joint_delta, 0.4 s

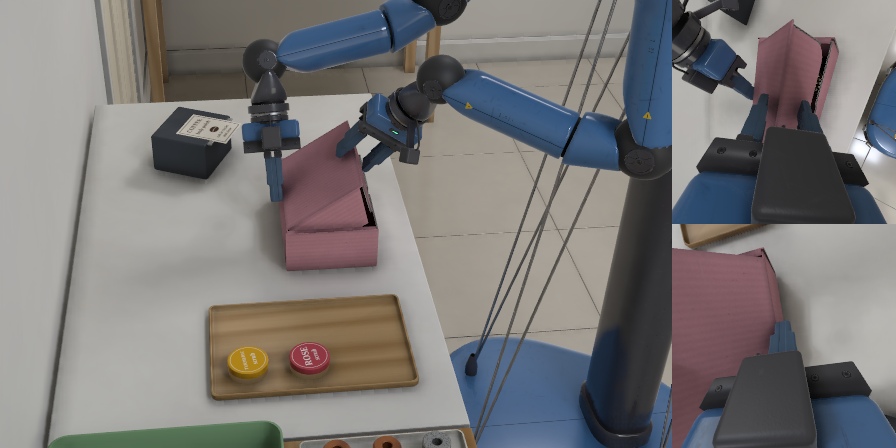R joints -11 29 53 31 -80 -82, 580 0 79, -4 51 -86, 100 -1 -5, 0. L joints -31 -10 113 1 -65 -66, 445 -6 146, 53 -33 -78, -83 1 -56, 44. Torso joints 785. Base. Camera 665 1464 1072, -10 -81 -58, -99 12 2

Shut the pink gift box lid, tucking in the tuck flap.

R499501493501500499500 L461449461418665551508
